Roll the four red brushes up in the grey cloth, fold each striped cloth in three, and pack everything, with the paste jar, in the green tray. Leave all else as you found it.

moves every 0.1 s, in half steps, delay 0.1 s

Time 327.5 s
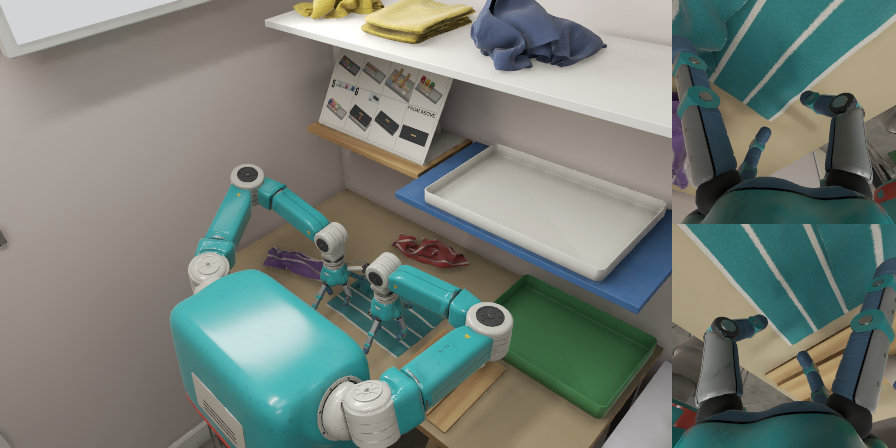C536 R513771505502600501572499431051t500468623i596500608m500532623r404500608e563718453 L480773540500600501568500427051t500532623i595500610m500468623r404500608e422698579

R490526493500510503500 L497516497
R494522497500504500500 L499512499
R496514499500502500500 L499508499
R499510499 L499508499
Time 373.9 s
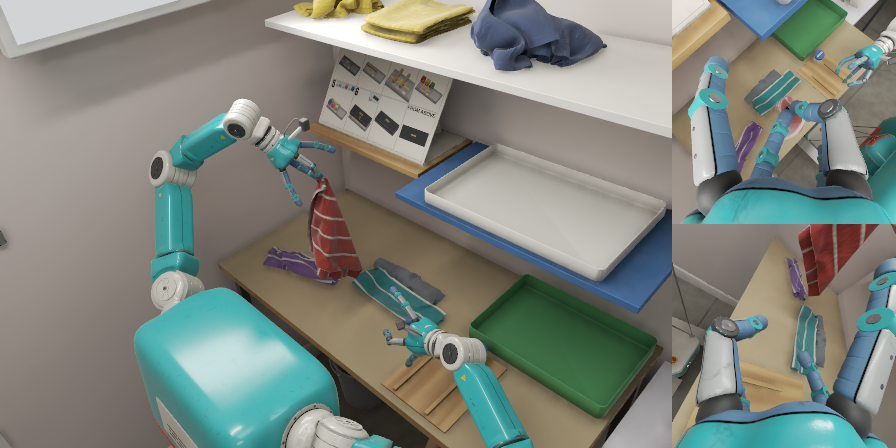C536 R519736476444538574581507557050t500468623i596500608m500532623r407500611e559730367 L477664528569572499548453426000t500518622i575500622m500505622r425500622e385666552

R500490494511490500500 L524502433490502498500e524482488
R502490493511490500500 L524502433489502497500
R502488493511490503500 L524502433490504496500
R500490494510490502500 L521502441492504497500
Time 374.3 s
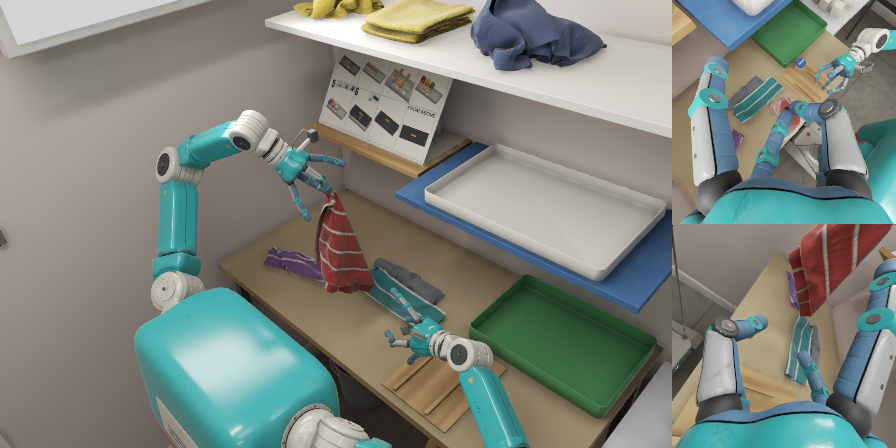C536 R519734475439531572577503564050t500468623i596500608m500532623r407500611e558736367 L482665513570571492546446429000t500518622i575500622m500505622r425500622e391663550

R501492496508492500500 L519500448493502498500
R500492497507494502500 L514500459496502499500
R500494497506496500500 L506500472497502497500
L503498486
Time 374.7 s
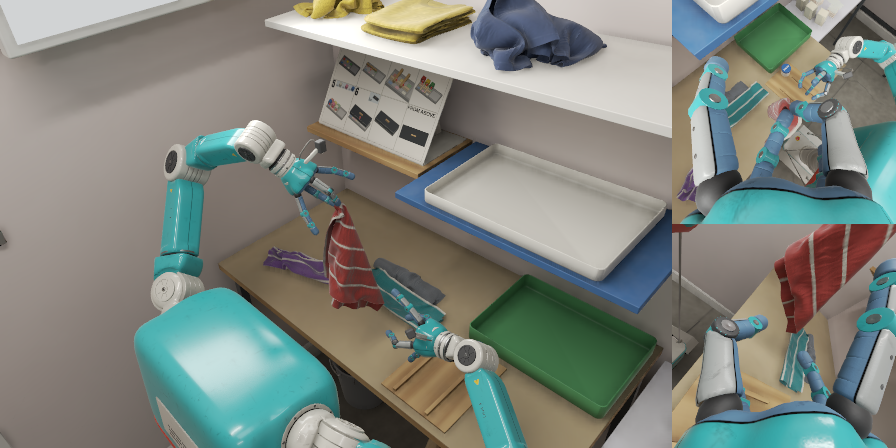C536 R520733474434526571573499568050t500468623i596500608m500532623r407500611e558739367 L487666503571569488544443430000t500518622i575500622m500505622r425500622e396661548

hold
hold
hold
hold
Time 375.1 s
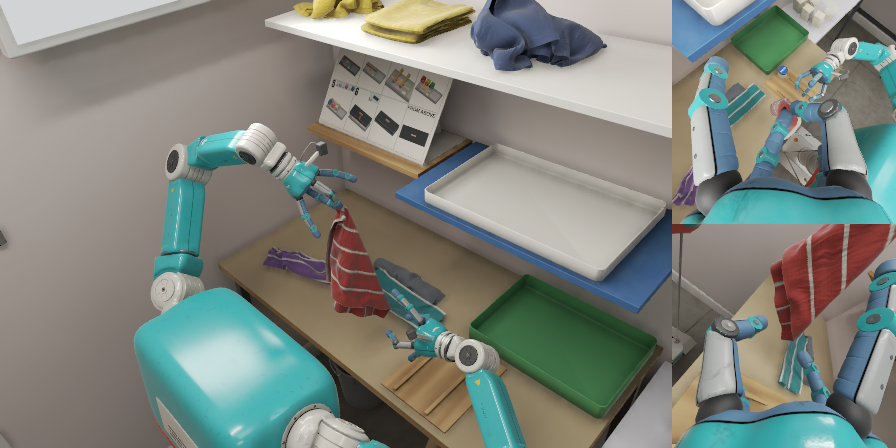C536 R520733474434526570573499569050t500468623i596500608m500532623r407500611e558739367 L487666502572569487543442431000t500518622i575500622m500505622r425500622e396661548

hold
hold
hold
hold
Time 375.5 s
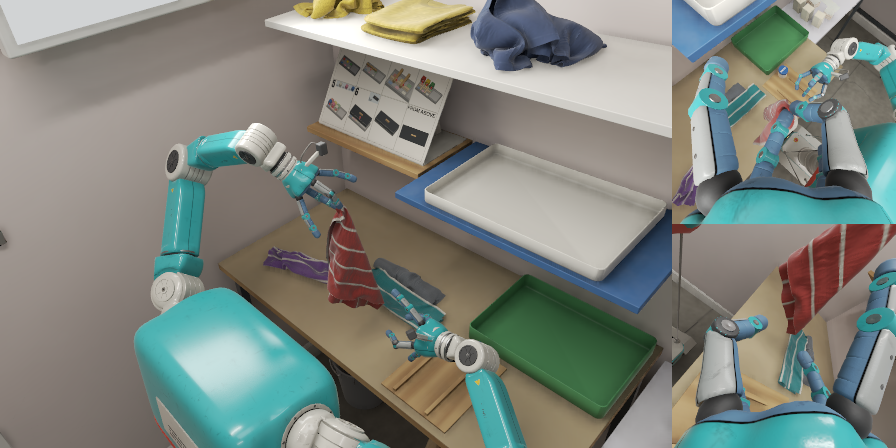C536 R519733474434526570573499569050t500468623i596500608m500532623r407500611e558739367 L487666502572569487543442431000t500518622i575500622m500505622r425500622e396661548

hold
hold
hold
hold
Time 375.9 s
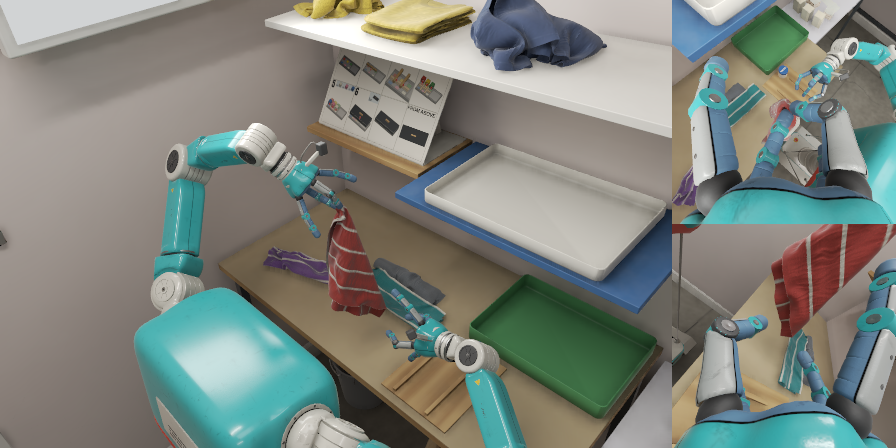C536 R519733474434526570573499569050t500468623i596500608m500532623r407500611e558739367 L487666502572569487543442431000t500518622i575500622m500505622r425500622e396661548

hold
hold
hold
hold
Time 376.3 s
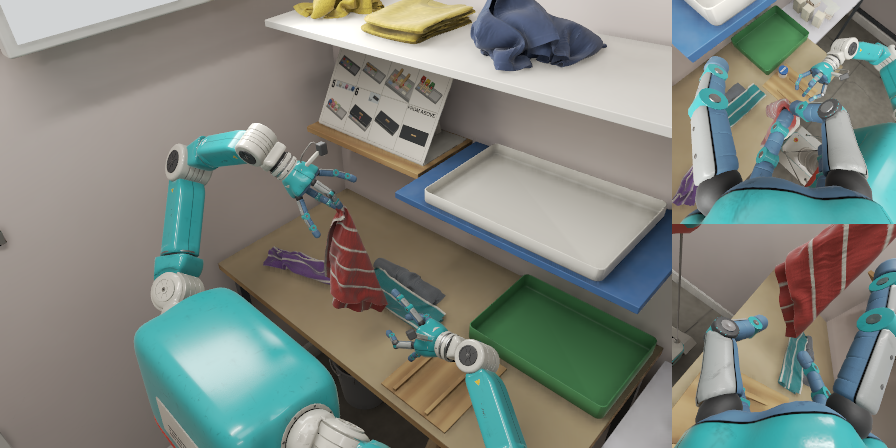C536 R519733474434526570573499569050t500468623i596500608m500532623r407500611e558739367 L487666502572569487543442431000t500518622i575500622m500505622r425500622e396661548

hold
hold
hold
hold
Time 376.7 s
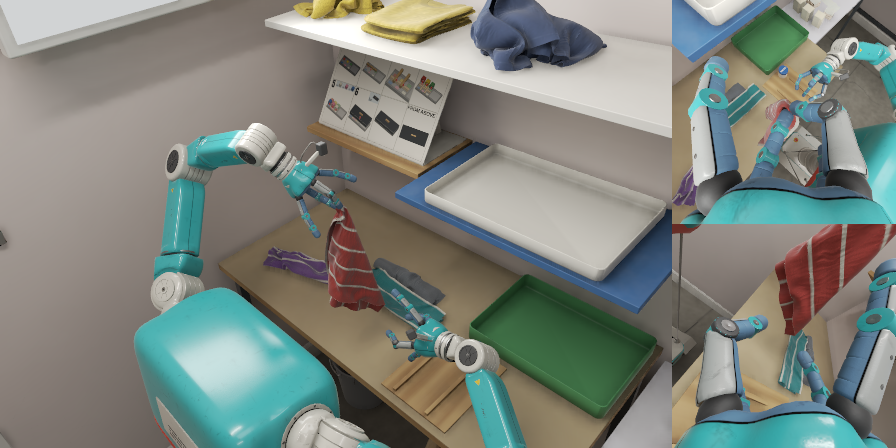C536 R519733474434526570573499569050t500468623i596500608m500532623r407500611e558739367 L487666502572569487543442431000t500518622i575500622m500505622r425500622e396661548

hold
hold
hold
hold
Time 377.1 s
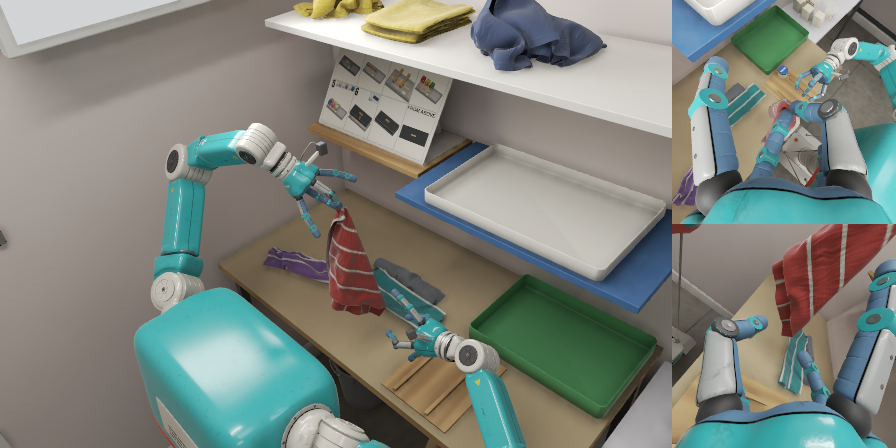C536 R519733474434526570573499569050t500468623i596500608m500532623r407500611e558739367 L487666502572569487543442431000t500518622i575500622m500505622r425500622e396661548

hold
hold
hold
hold
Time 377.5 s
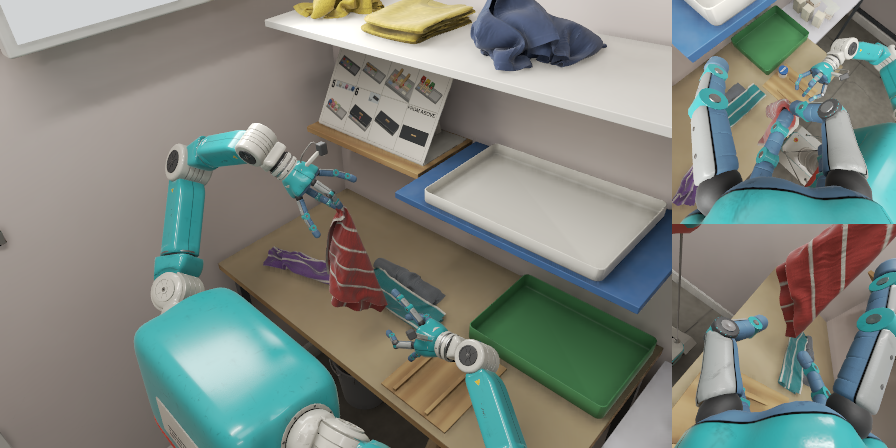C536 R519733474434526570573499569050t500468623i596500608m500532623r407500611e558739367 L487666502572569487543442431000t500518622i575500622m500505622r425500622e396661548

hold
hold
hold
hold
